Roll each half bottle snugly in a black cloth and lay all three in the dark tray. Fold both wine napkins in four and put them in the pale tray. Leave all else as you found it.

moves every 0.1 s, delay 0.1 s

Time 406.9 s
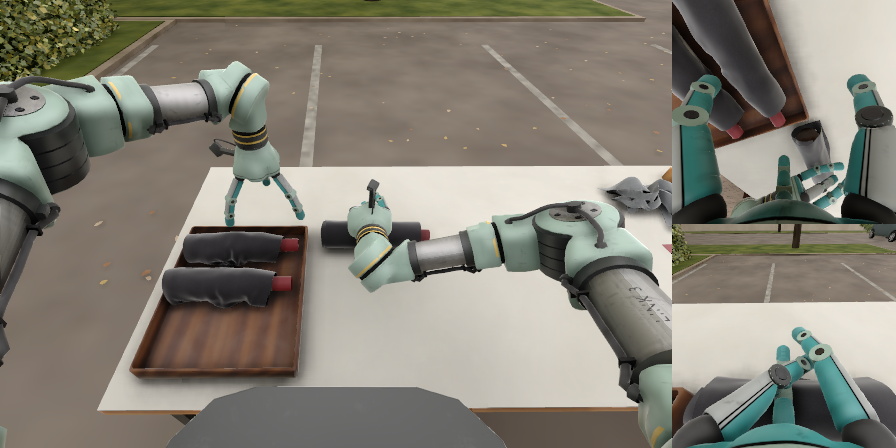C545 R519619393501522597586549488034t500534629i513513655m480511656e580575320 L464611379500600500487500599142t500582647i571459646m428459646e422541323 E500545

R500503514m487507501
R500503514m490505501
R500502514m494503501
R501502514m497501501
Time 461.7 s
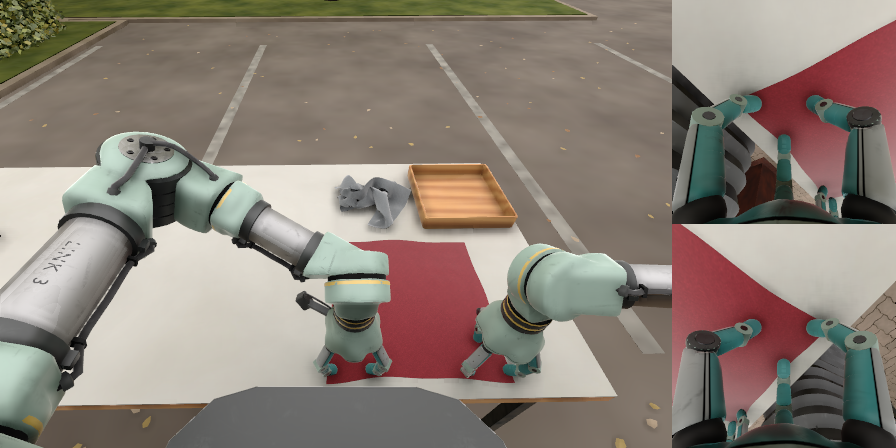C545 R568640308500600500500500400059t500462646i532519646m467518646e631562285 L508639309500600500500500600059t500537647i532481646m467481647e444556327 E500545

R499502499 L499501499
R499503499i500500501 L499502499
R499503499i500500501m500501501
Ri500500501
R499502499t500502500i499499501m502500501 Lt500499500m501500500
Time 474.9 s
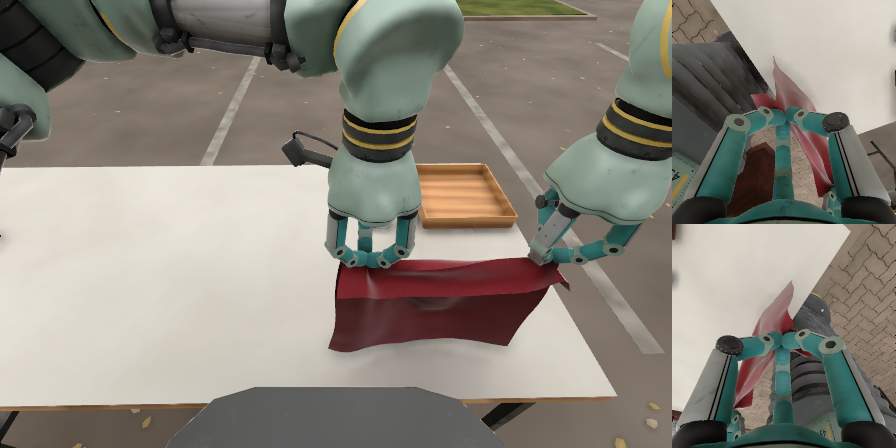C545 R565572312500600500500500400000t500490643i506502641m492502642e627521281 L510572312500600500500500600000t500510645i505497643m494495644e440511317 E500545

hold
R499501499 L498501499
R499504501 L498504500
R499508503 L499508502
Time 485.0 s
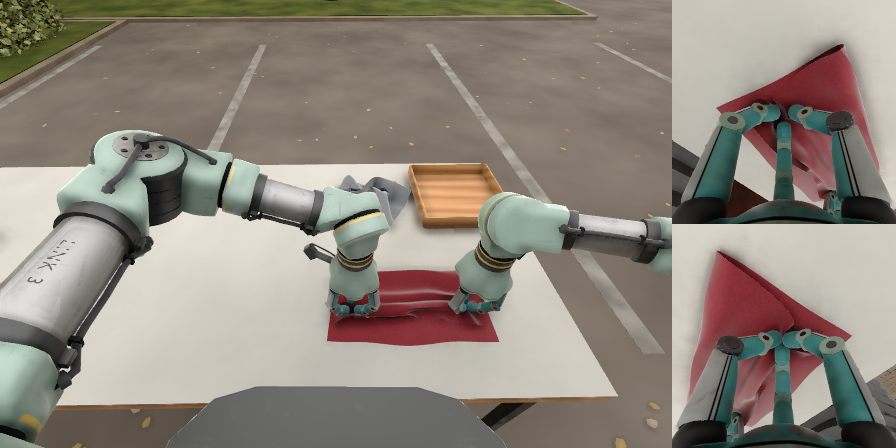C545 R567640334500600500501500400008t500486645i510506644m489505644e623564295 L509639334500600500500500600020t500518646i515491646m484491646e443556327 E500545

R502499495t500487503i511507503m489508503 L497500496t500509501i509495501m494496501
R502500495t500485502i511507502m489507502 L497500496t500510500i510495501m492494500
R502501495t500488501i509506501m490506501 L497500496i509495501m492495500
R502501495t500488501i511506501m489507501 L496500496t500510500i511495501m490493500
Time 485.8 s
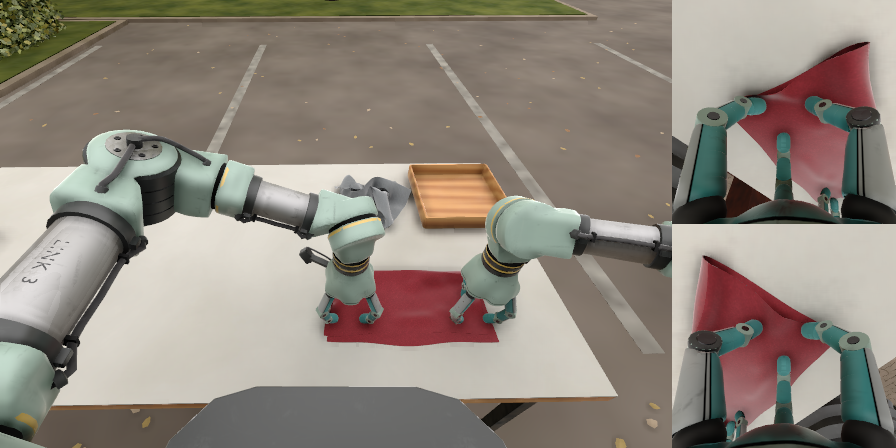C545 R568639331500600500501500400055t500461646i529517646m470517646e625564293 L507639332500600500500500600054t500538646i528483646m470482646e441555327 E500545

R501500494i504502501m497502500 L496499495t500499500i499501500m501501500
R501499494t500501500i502501500m497502500 L496500496
R502500495t500502500i498498500m502499500 L496500496i501499500m500499500
R502500496t500506499i493495499m508495499 L497500496t500500501i504497501m498498501
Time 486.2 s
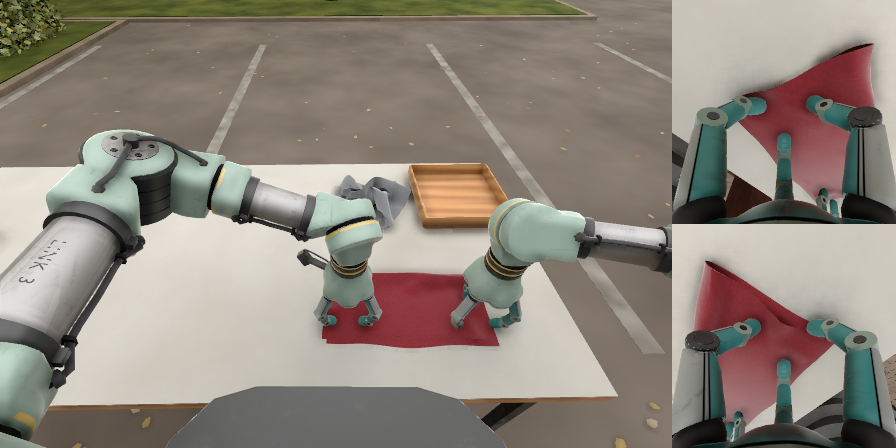C545 R569639329500600500501500400060t500462647i533519646m466519646e626564291 L506639331500600500500500600053t500537646i527484645m470483646e440555327 E500545

R501499497t500510498i488493497m514493497 Li505497501
Rt500509498i489494497 Li505497501
Ri494497499m507496499 Li505497501m498498501
Rt500502501i499499501m501499501
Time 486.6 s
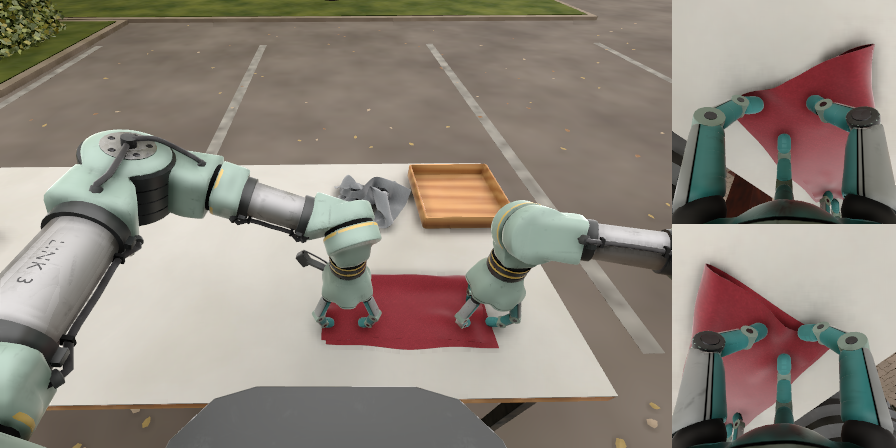C545 R570639329500600500501500400036t500471645i522512644m479513644e626564291 L506639330500600500500500600057t500537647i531482646m469482646e440555327 E500545

Rt500493502i509505503m490505503 Lt500501500i504498501
Rt500491502i511506503m489507503 Li504498501m497498500
Rt500490501i509506501
Rt500492501i506504501m494504501 Lt500500499m497497500
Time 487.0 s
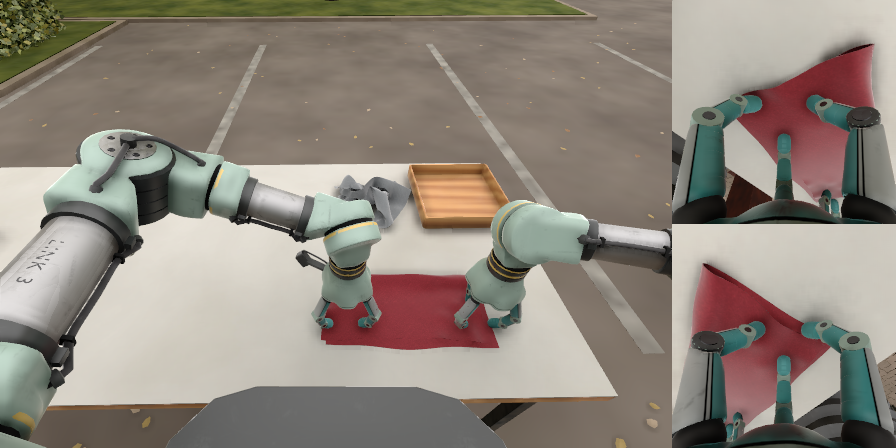C545 R569639329500600500501500400053t500464646i530517647m471517646e626564291 L506639330500600500500500600058t500538647i532481646m468482646e440555327 E500545

Rt500497500i504503500m495503500 Li504498501m498498501
Rt500500501i502501500m495503500 Lm498498501
Rt500501500
Rt500501500i500499500m496502501 Lt500500501
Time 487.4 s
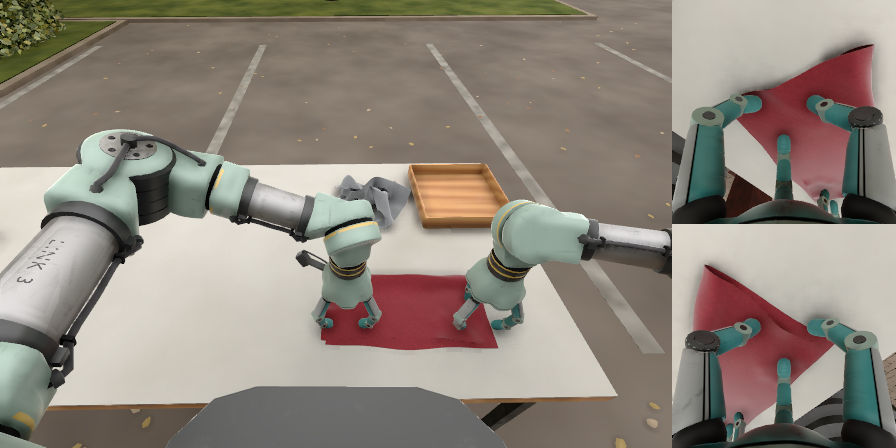C545 R569639329500600500501500400060t500462647i533519647m467519646e626564291 L506639330500600500500500600059t500538646i532481646m467481646e440555327 E500545

R499498499 L499497499i504498501
R499495499t500501500m498501501 L499493499
R498491500 L499487499
R498487500t500499500i501501500 L500481499i499501500m501501500
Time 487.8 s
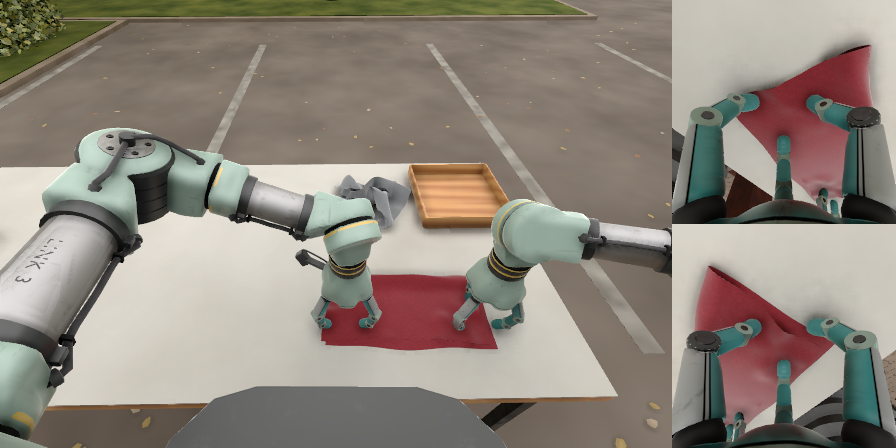C545 R569638329500600500501500400061t500463647i533519647m465520647e626563291 L506637330500600500500500600063t500538647i535480647m466480647e440554327 E500545

R498487502500503500500t500496500i503502500m499501500 L497478498i498501500
R498489502500507500500 L493476496i497502499
R497492504500511500500 L487476494
R496493504500512500500 L480477492
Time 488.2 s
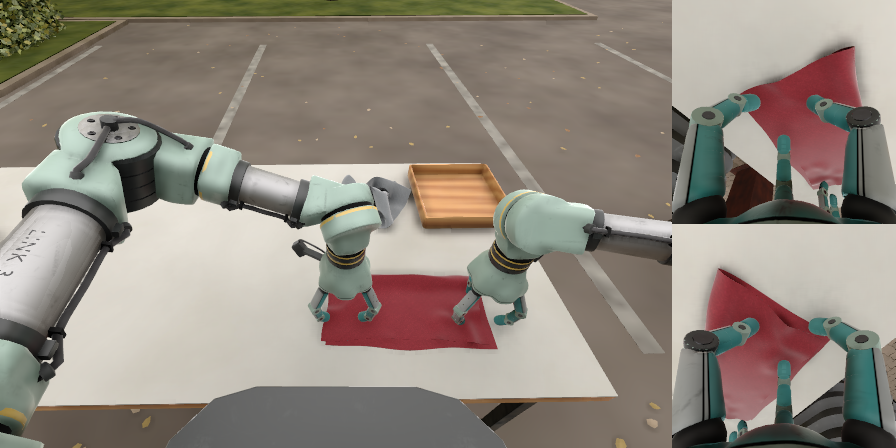C545 R569635330500600500493500400066t500459647i536520647m464521647e626561292 L504629329500600500500500600060t500538647i533481647m467481647e437548327 E500545

R496494505500513500500 L473478490
R496494505500513500500 L468480488
R497495505500513500500 L466481487
R497496504500512500500 L465483487
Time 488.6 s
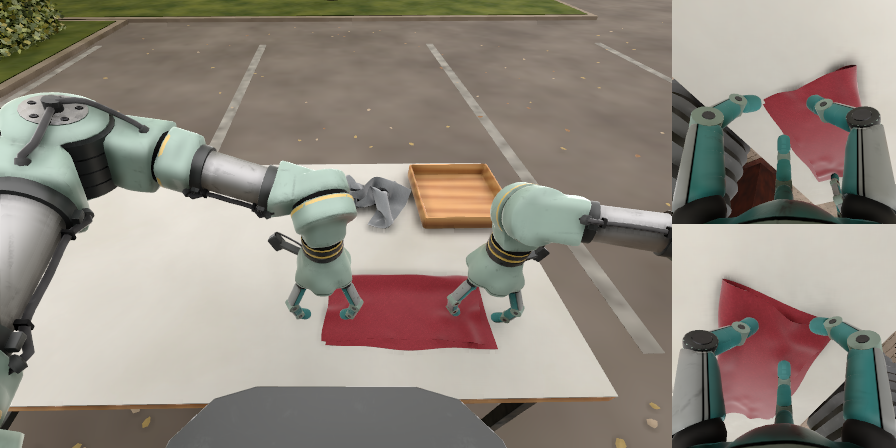C545 R568633332500600500477500403066t500459647i536520647m464521647e625559293 L493622325500600500500500600060t500538647i533481646m467481647e426543324 E500545

R497497503500511500500 L466485488
R497498503500509500500 L467487489
R497499502500507500500 L468488490
R498499502500505500500 L469489490
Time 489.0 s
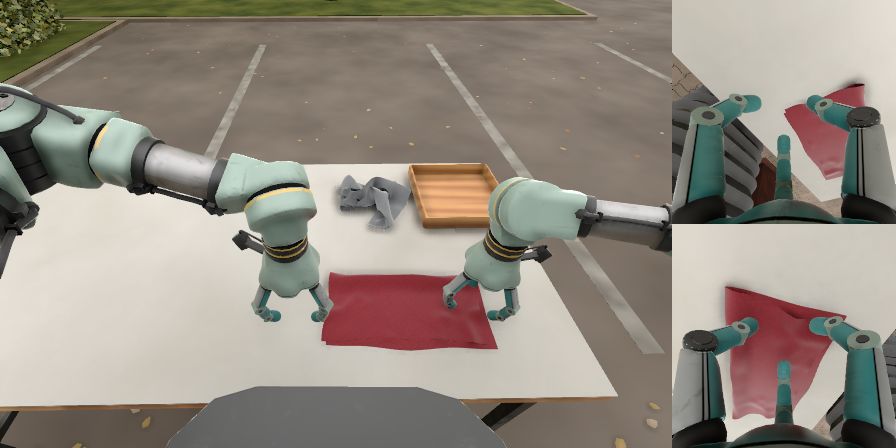C545 R567633334500600500465500406066t500459647i536520647m464521647e624559295 L482617322500600500500500600060t500538647i533481646m467481647e414539320 E500545

R498499501500504500500 L469489491
R498499501500504500500 L469489491
R498500501500504500500 L469489491
R498500501500504500500 L468490491
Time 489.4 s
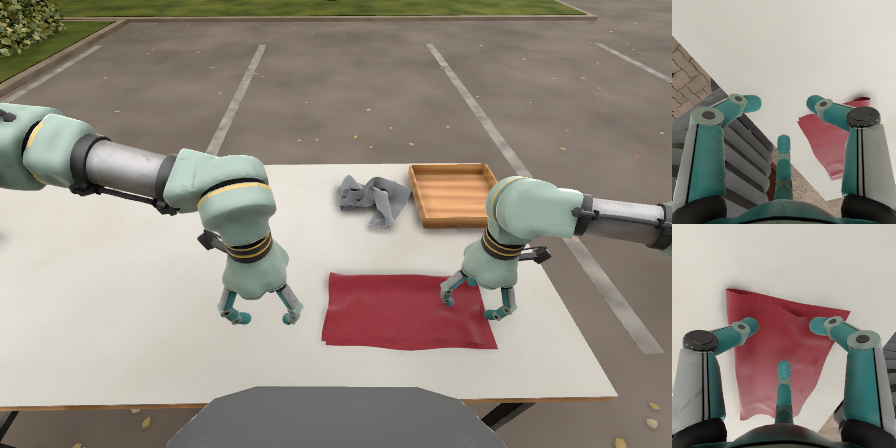C545 R567633335499600500460499408066t500459647i536520647m464521647e623559295 L471614319500600500500500600060t500538647i533481646m467481647e403536314 E500545

R498501501500503500500 L468491491
R498501501500503500500 L467491491
R498501501501503500500 L467491492e471493477
R498501501501504500500 L467492492e470493475
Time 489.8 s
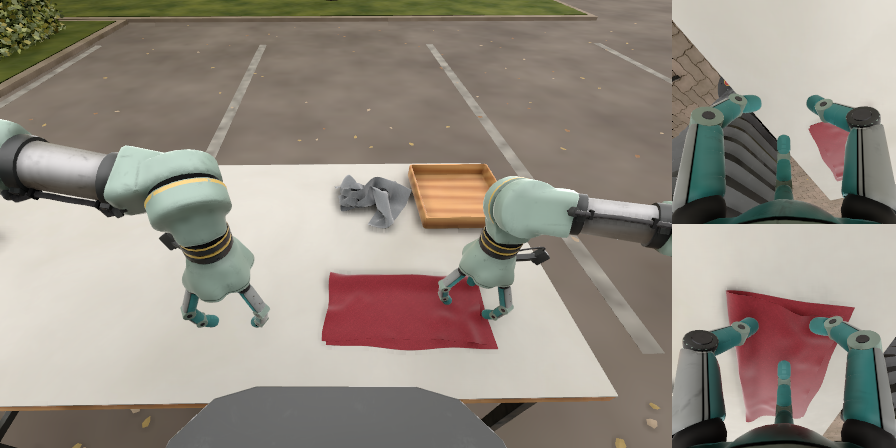C545 R566634335499600500457499410066t500459647i536520647m464521647e623559296 L459611316500600500500500600060t500538647i533481646m467481647e391534306 E500545

R498502500500504500500 L467493492
R499503500500504500500 L466495492
R499503500500503500500 L468496493
R500503500500503500500 L472497494
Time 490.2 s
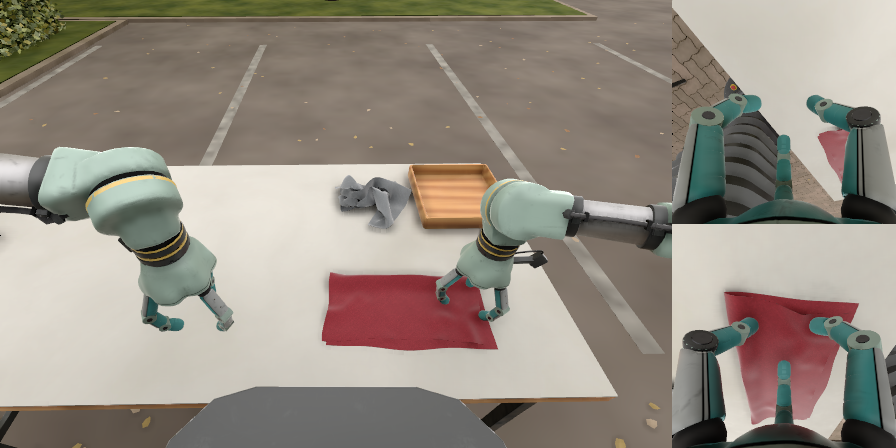C545 R566635336499600500452500412066t500459647i536520647m464521647e623560296 L447609314500600500500500600060t500538647i533481646m467481647e381534296 E500545

R500502500 L478498495
R500501499500502500500 L483498496
R500500499 L489499497500500500500
hold
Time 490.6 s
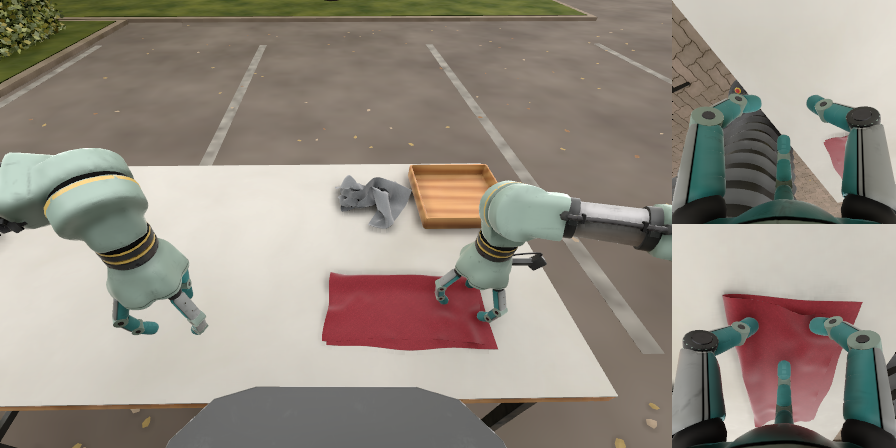C545 R566636336499600500450499413066t500459647i536520647m464521647e622561297 L440609313500600500500500600060t500538647i533481646m467481647e375534290 E500545

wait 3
R500499499
R501499499 L501498499
hold
hold
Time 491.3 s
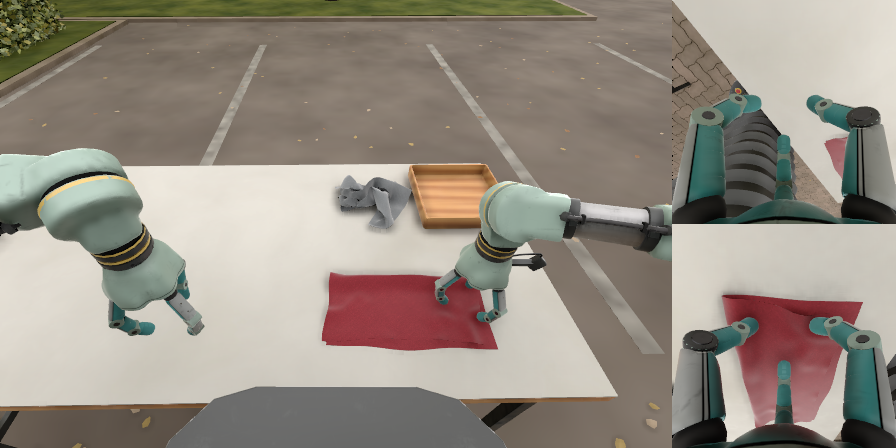C545 R566636336499600500450499413066t500459647i536520647m464521647e623561297 L440609313500600500500500600060t500538647i533481646m467481647e375534289 E500545

hold
R503499497
R506499495
R507500494501500499500
R507500495
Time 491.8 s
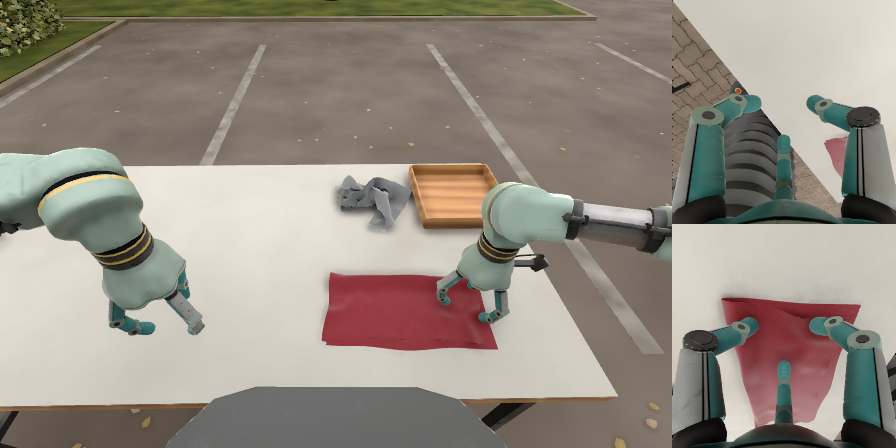C545 R568636335499600500450499413066t500459647i536520647m464521647e624561295 L440609313500600500500500600060t500538647i533481646m467481647e375534289 E500545

R506501495
R504501496
R502502497
R501502498
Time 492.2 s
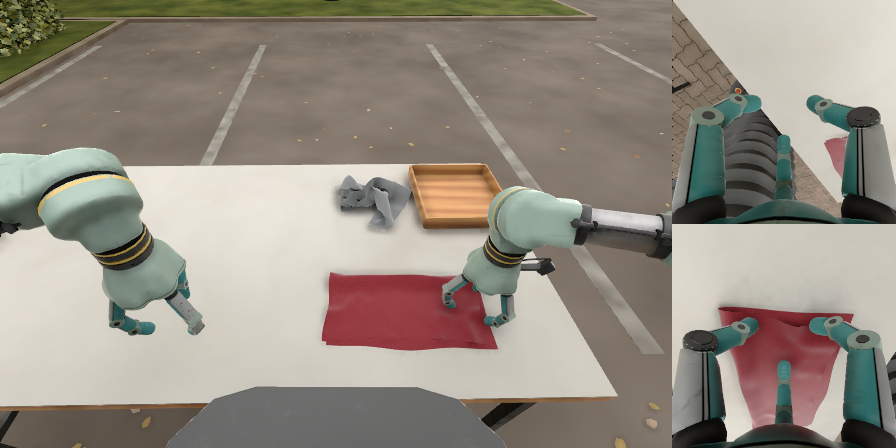C545 R569637334500600500450501413066t500459647i536520647m464521647e625561294 L440609313500600500500500600060t500538647i533481646m467481647e375534290 E500545

R501504498
R500505498
R500504498
hold
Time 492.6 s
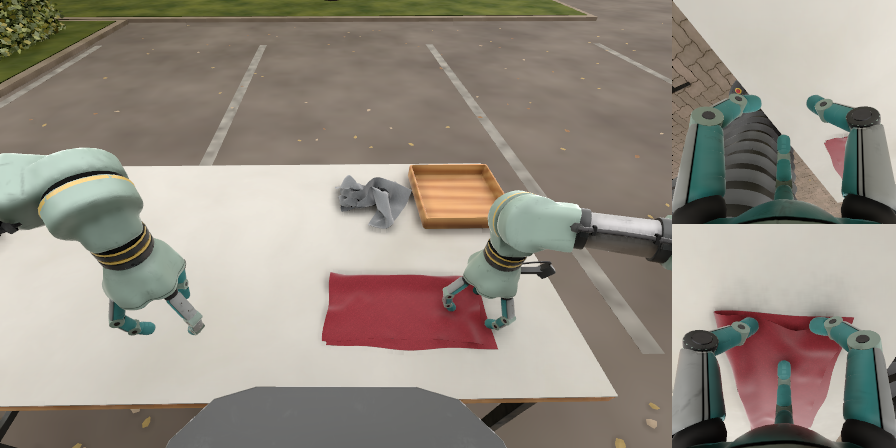C545 R570639333500600500450500413066t500459647i536520647m464521647e625562293 L440609313500600500500500600060t500538647i533481646m467481647e375534290 E500545

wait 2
R500501499
Rm500500499
R500502499
hold
R500502499
Rt500503500i497499501m503498501
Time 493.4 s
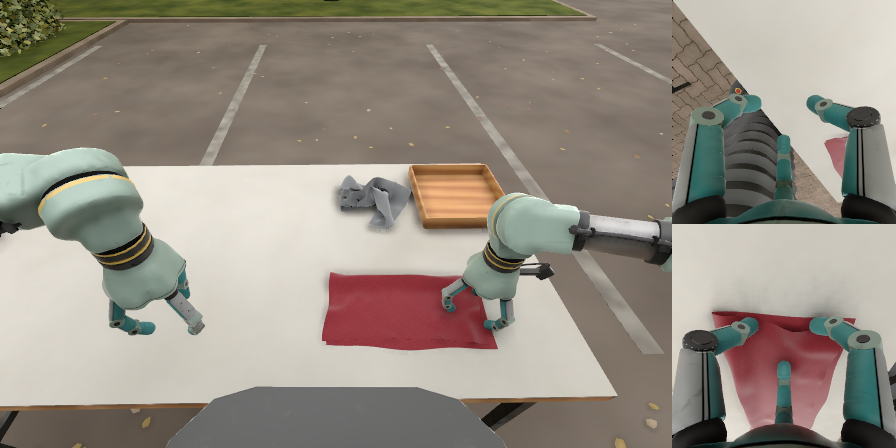C545 R570639334500600500450501413067t500459647i536520646m464521646e625562294 L440609313500600500500500600060t500538647i533481646m467481647e375534290 E500545

R500503499t500508499i491495499m509495499
R499503499t500516496i481489495m519489495
R498503499t500524492i471483488m529483488
R497501499t500523492i473485488m527484488
R497500498t500514496i485491494m515491494
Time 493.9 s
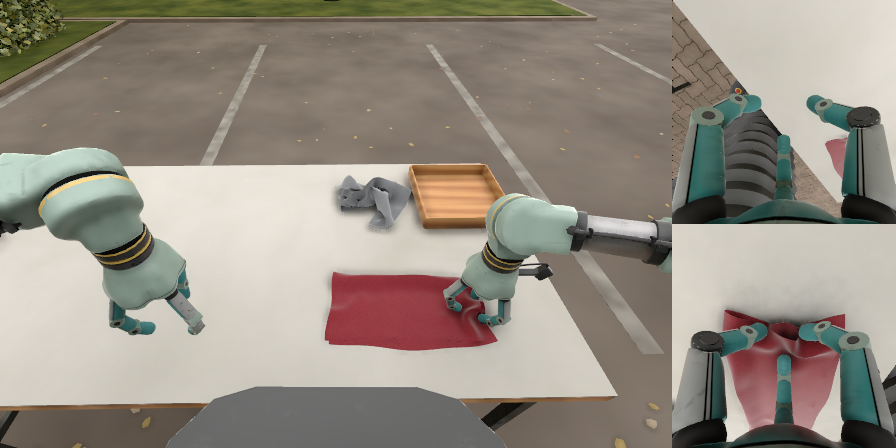C545 R569640334500600500450500413020t500479641i514508640m486508639e624563294 L440609313500600500500500600060t500538647i533481646m467481647e375534290 E500545

R497500498t500504501i497498501m503498501 L500499499
R497501498t500497503i504503504m497503504
R497502499t500491505i510507507m490507507
R497502499t500489505i514509508m485509508
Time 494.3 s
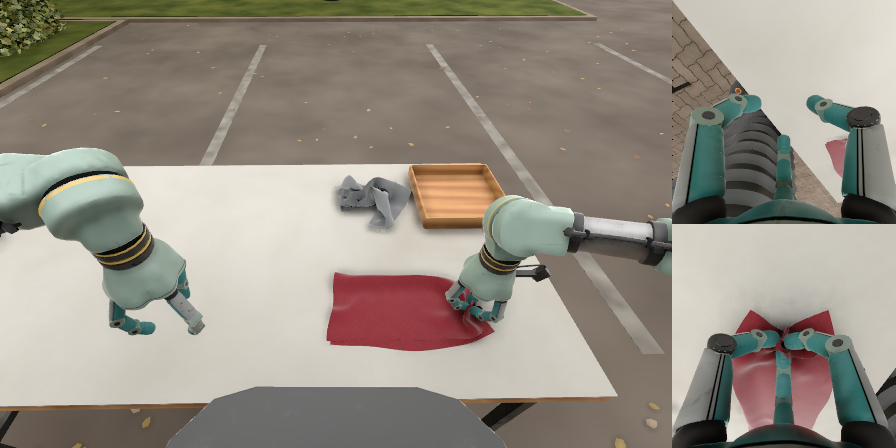C545 R568641334500600501450501413009t500484642i509505639m491505639e624563295 L440609313500600500500500600060t500538647i533481646m467481647e375534290 E500545

Rt500468507i510506506m489506506
R498503499t500460504
R498504499t500485503i502501502m498501502
R498505499t500490501
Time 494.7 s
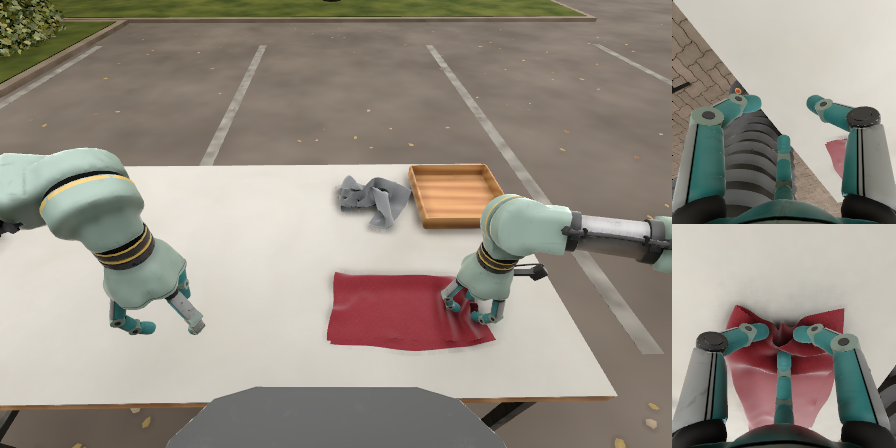C545 R567640334500600501450502413041t500459647i519511646m480511646e624563296 L440609313500600500500500600060t500538647i533481646m467481647e375535290 E500545

R498504499i497499501m503499501
Rt500505500
R497503499t500512500i497499501m503499501
R497503498i497499501m503499501
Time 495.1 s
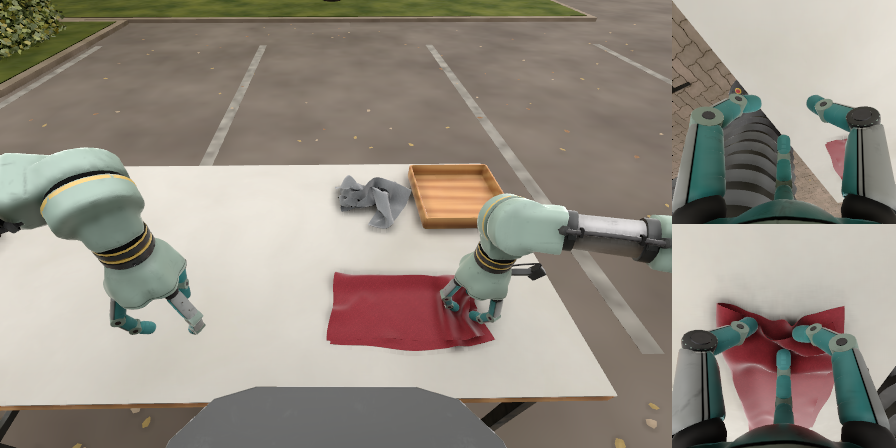C545 R566640334501600501450502413036t500460647i517509646m483509646e623563296 L440609313500600500500500600060t500538647i533481646m467481647e375535290 E500545

R497503498t500513500i496499501m503498501
R497503498t500512500i496499501m503498501
R497503498t500512500i496499500m504498500
Rt500513500i496498500m504498500
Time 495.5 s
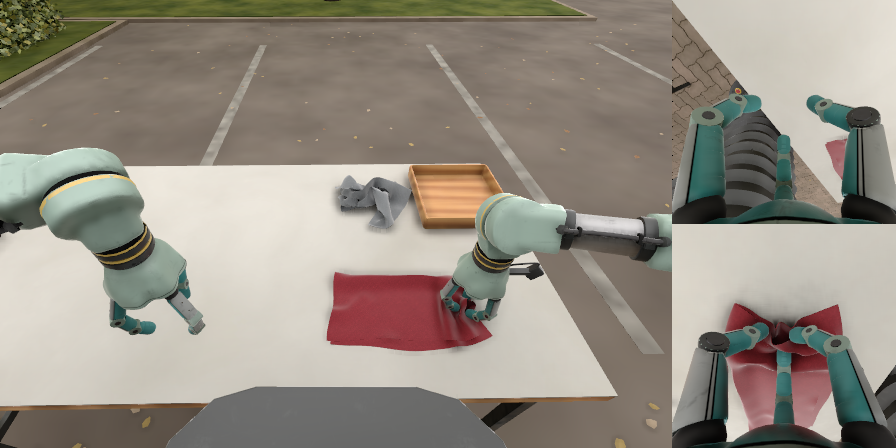C545 R565639334501600501450501413020t500475647i513507647m487507646e622563297 L440609313500600500500500600060t500538647i533481646m467481647e375534290 E500545

R498502498t500505500i495498500m504498500
R497503497t500499500m504497500
R497503497i495498500m504497500
Ri495498500m504497500
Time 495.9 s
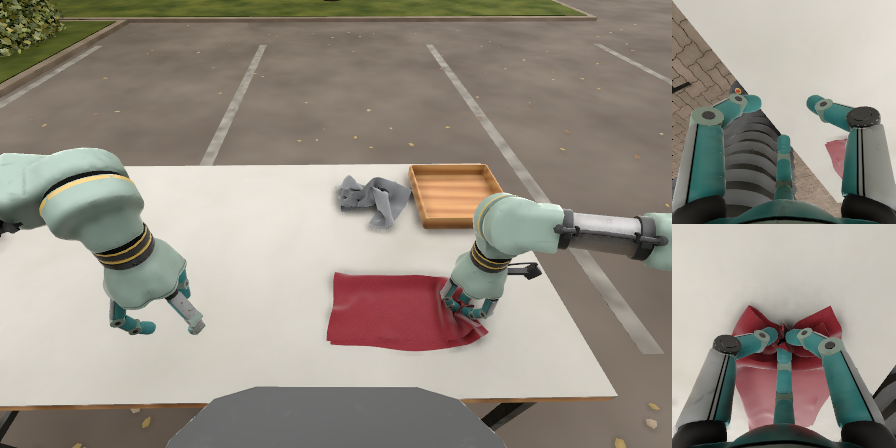C545 R564639334501600501450501413010t500481646i509505647m491505647e622563297 L440609313500600500500500600060t500538647i533481646m467481647e375534290 E500545

Ri495498500m505498500
R500502499i499501500m505498500
Rt500508497i489496494m510496494
Rt500517492i479490485m520490485
R501503499t500524487i469485475m528485475
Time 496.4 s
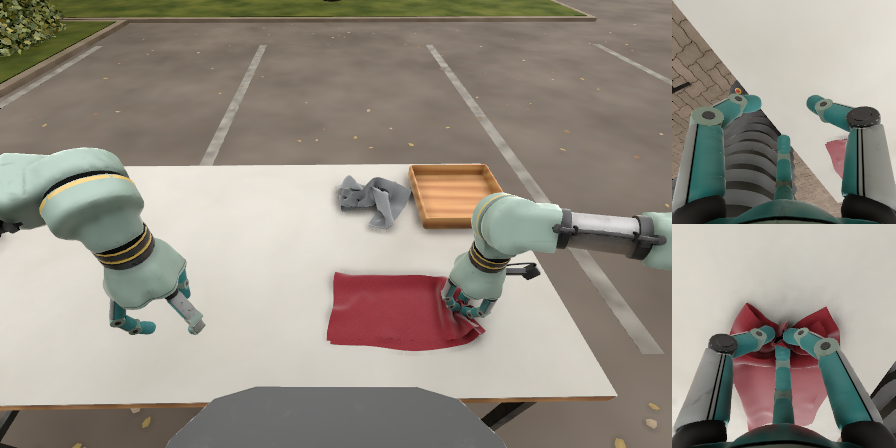C545 R564639334500600501450501413006t500482646i509502647m493502647e622563297 L440609313500600500500500600060t500538647i533481646m467481647e375534290 E500545

hold
hold
Rt500518490m528488478
hold
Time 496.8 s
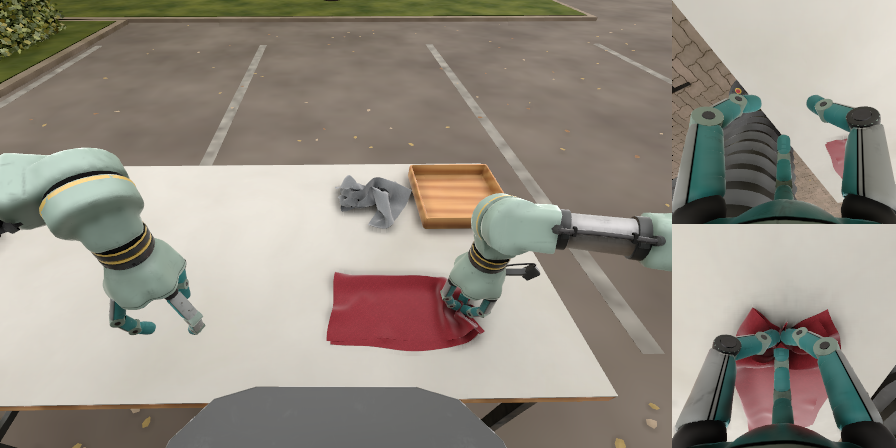C545 R564640334500600501450501413002t500486644i508500646m494500645e622563297 L440609313500600500500500600060t500538647i533481646m467481647e375534290 E500545

hold
hold
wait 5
R500497499
R499493499
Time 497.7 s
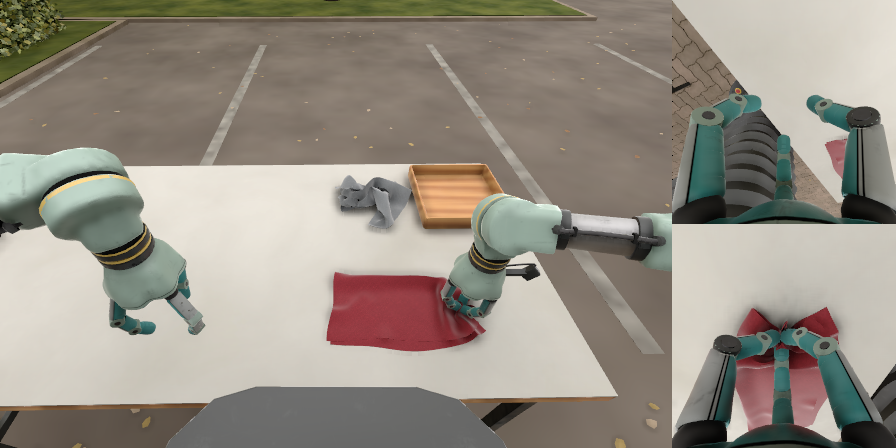C545 R564640334500600501450501413002t500487644i508500646m494500645e622563297 L440609313500600500500500600060t500538647i533481646m467481647e375534290 E500545

R499488499
R498483499500499500500
R498477499
R497472499
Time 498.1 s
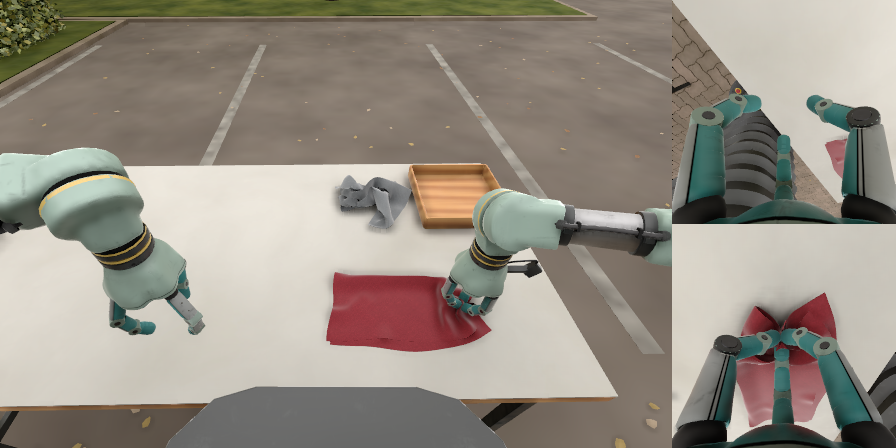C545 R563636333500600500450500413002t500487644i508500646m494500646e622560297 L440609313500600500500500600060t500538647i533481646m467481647e375534290 E500545

R497470500
R498470501
R498470502499500500500
R497470503
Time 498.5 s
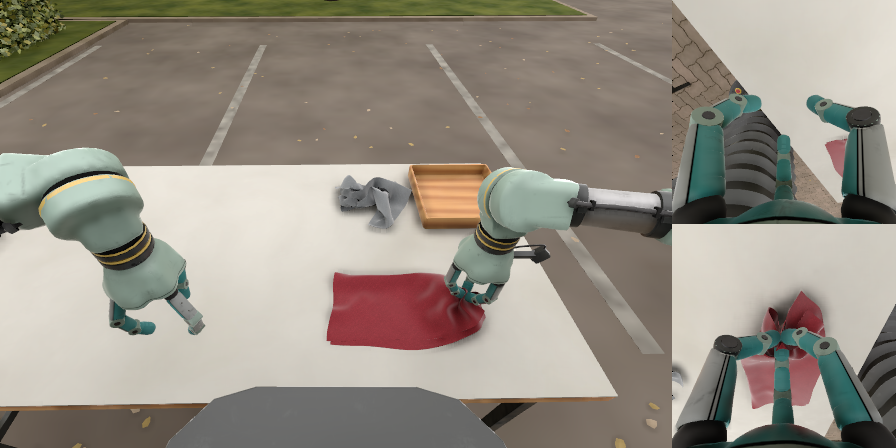C545 R562625334500600501451501413002t500487644i508500646m494500646e622553298 L440609313500600500500500600060t500538647i533481646m467481647e375534290 E500545

R497470504
R498470504
R499471504
R499471504
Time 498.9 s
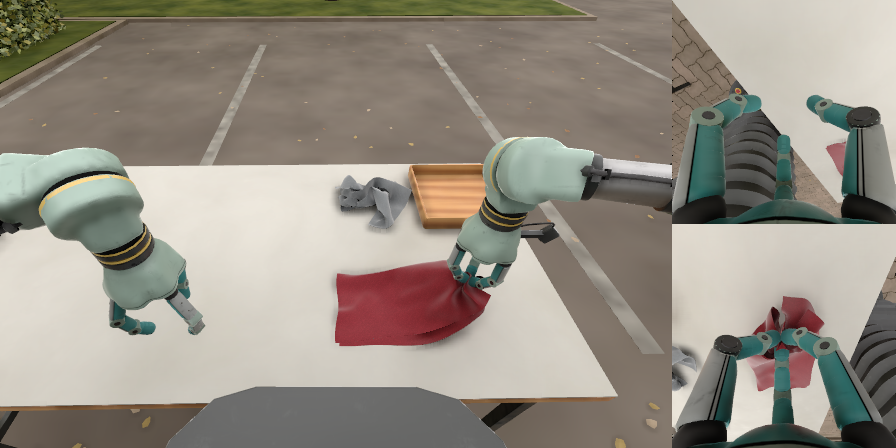C545 R561615335500600500451500413002t500487644i508500646m494500646e621547299 L440609313500600500500500600060t500538647i533481646m467481647e375534290 E500545

R499471504
R500471505
R501471506
R502471507
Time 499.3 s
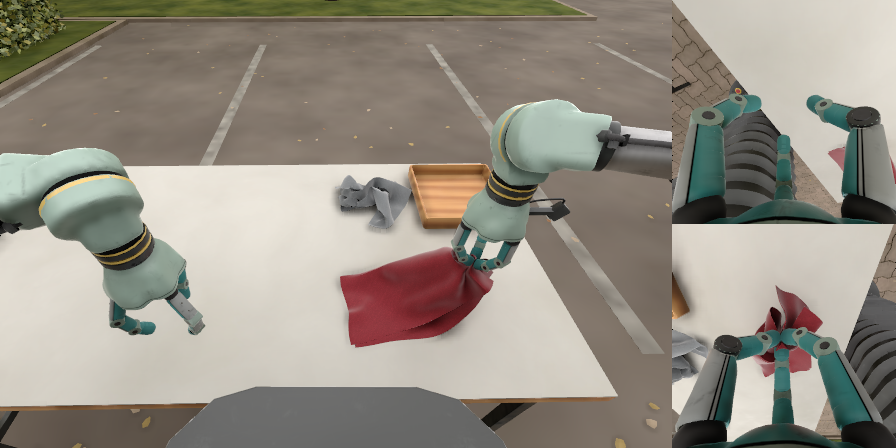C545 R561604338500600500451500413002t500487644i508500646m494500646e620540299 L440609313500600500500500600060t500538647i533481646m467481647e375534290 E500545

R503471507
R504471508
R504471508
R504471509
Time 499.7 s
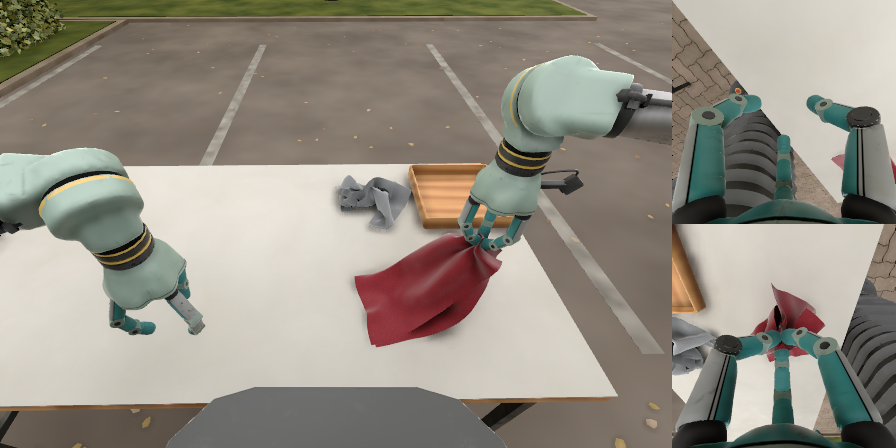C545 R562594341500600500451500413002t500487644i508500646m494500646e619534299 L440609313500600500500500600060t500538647i533481646m467481647e375534290 E500545

R504472510
R505473511
R506474511
R506475511m528487477
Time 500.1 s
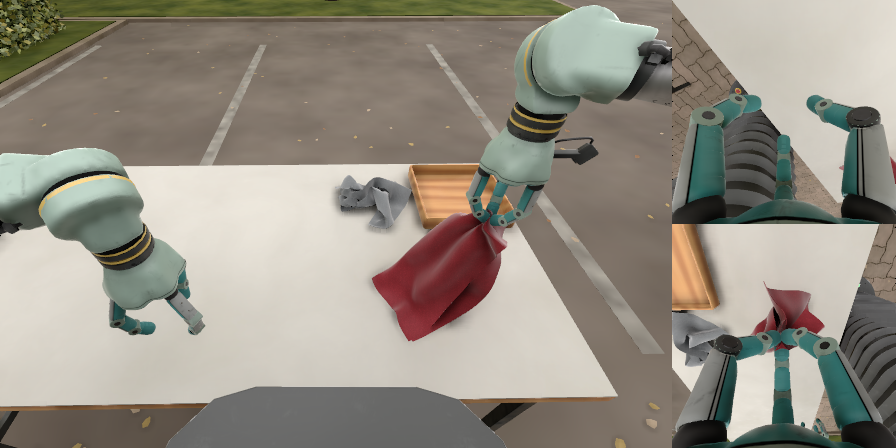C545 R564584345500600500451500413001t500487644i508500646m494500646e617529299 L440609313500600500500500600060t500538647i533481646m467481647e375534290 E500545

R506475512
R506476513
R508477515
R508478515
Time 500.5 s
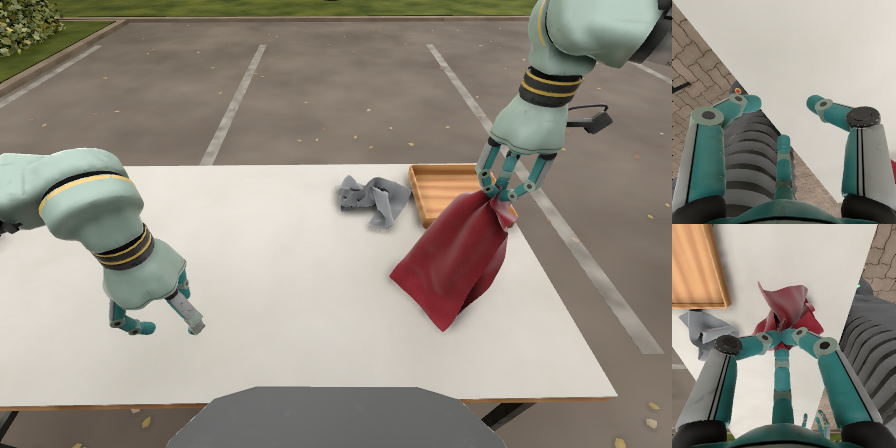C545 R566576350500600499451500413001t500487644i508500646m494500646e614525299 L440609313500600500500500600060t500538647i533481646m467481647e375534290 E500545

R510478516
R510478517
R510481516
R508485514
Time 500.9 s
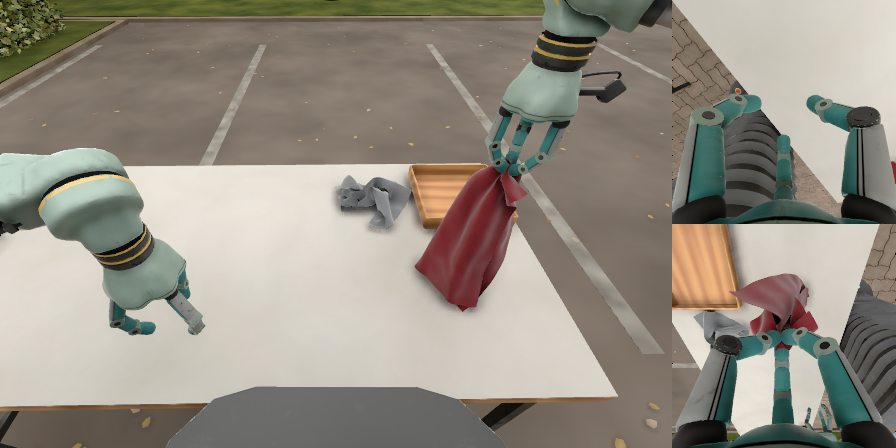C545 R570568356500600499451500413001t500487644i508500646m494500646e611521301 L440609313500600500500500600060t500538647i533481646m467481647e375534290 E500545

R507488510
R505491507
R503494503
hold
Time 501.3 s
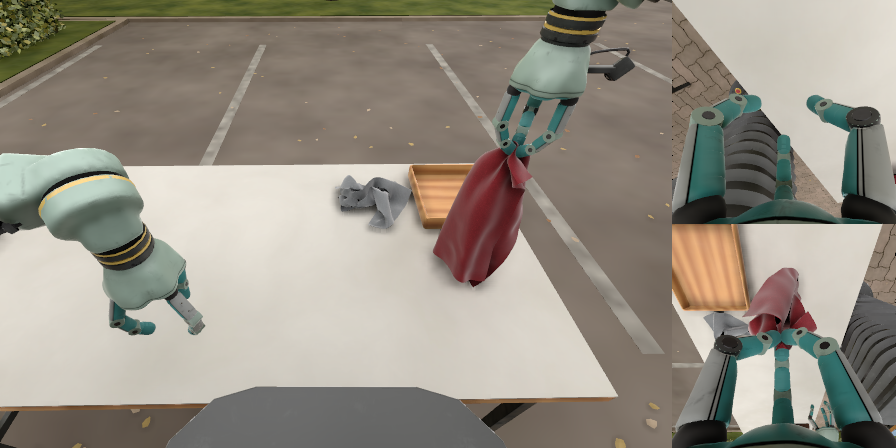C545 R572565360500600499451500413001t500487644i508500646m494500646e609520302 L440609313500600500500500600060t500538647i533481646m467481647e375534289 E500545

R500498499
hold
hold
hold
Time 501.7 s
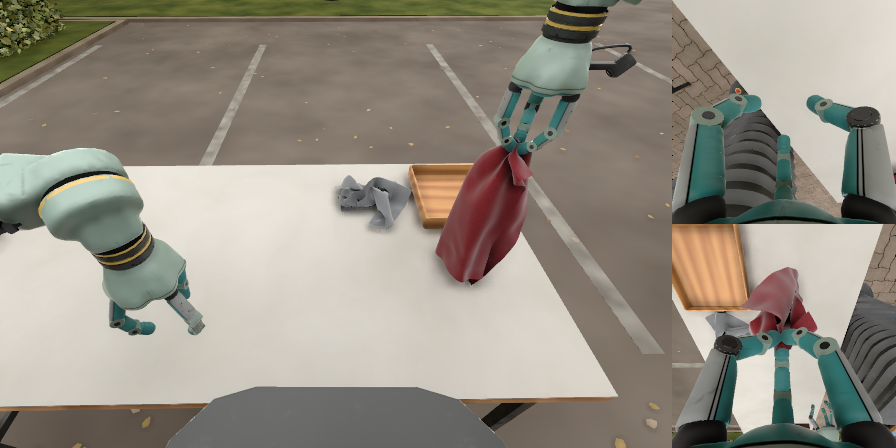C545 R572564361500600500451500413001t500487644i508500646m494500646e609520302 L440609313500600500500500600060t500538647i533481646m467481647e375534289 E500545

hold
hold
hold
hold
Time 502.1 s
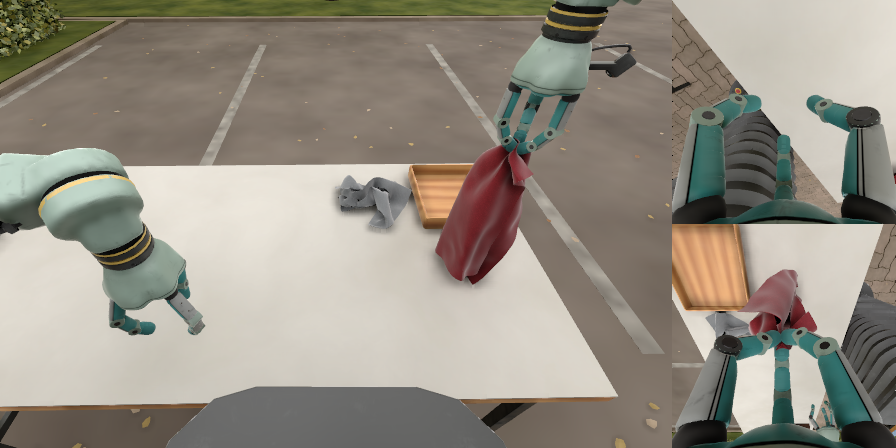C545 R572564361500600500451500413001t500487644i508500646m494500646e609520302 L440609313500600500500500600060t500538647i533481646m467481647e375534289 E500545

hold
hold
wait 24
R499497498500498500500 L501498500500500499500t500507499i506496500m494497499
R497495498500496501500 L502497502500500498500
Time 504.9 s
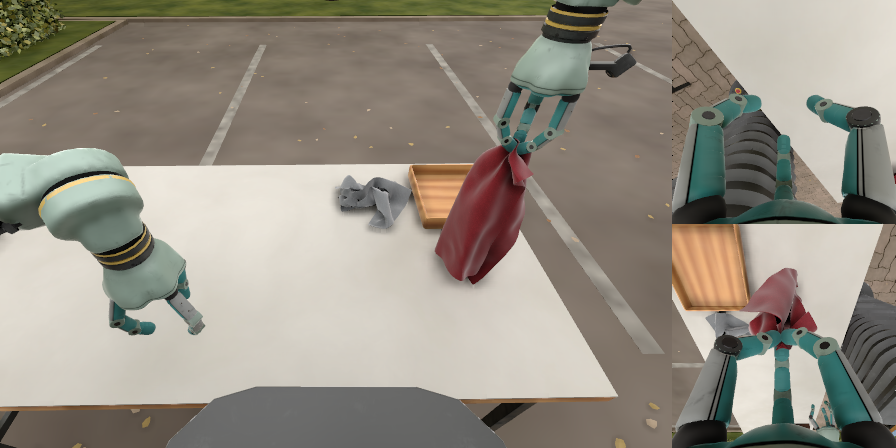C545 R572564360500600500451500413001t500487644i508500646m494500646e609520302 L440609313501600500500500600062t500539647i533481646m466480647e375534289 E500545

R494492498501494501500 L504495504500500496500t500506500m495497500
R492490498501491501500 L505494505500500494500
R490488497501488502500 L506493507500500493500
R489486497500486502500 L507493509500500492500
